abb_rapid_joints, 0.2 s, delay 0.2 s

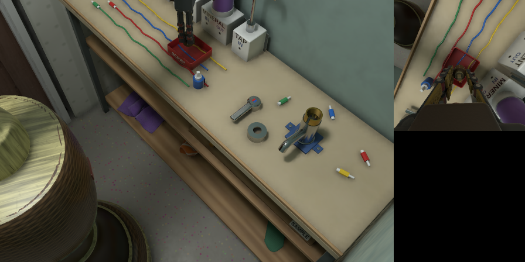R joints -31 35 30 73 0 41 -116, 598 339 93, 1 0 -100, 55 84 0, 33. Torso joints 267. Camera 310 -536 973, 18 50 -85, 94 -35 0
MoveAbsJ [-30.8,34.9,30.4,73.3,-0.2,40.8,-115.7], vmax, fine, tool0;
g_MoveTo 32.8;
Set_torso [266.5];

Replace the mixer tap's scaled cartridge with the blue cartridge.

MoveAbsJ [-30.4,36.7,30.9,72.5,-0.2,39.5,-115.6], vmax, fine, tool0;
g_MoveTo 0.6;
